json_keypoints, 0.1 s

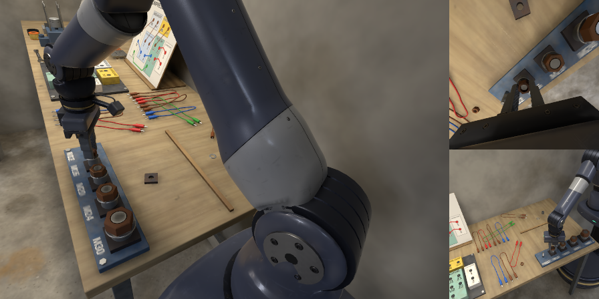R 570 116 69, 1 0 -100, -85 52 -1, 23. Base. Camera 14 225 483, 55 -59 -59, -65 -75 15
{"arm": {"points": [569.3, 116.4, 189.4, 588.3, 105.1, 69.5, 551.6, 127.7, 69.3]}, "base": [0.0, 0.0, 0.000]}

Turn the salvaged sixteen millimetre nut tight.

{"arm": {"points": [567.9, 115.6, 188.5, 575.2, 108.0, 68.5, 563.0, 123.9, 68.4]}}
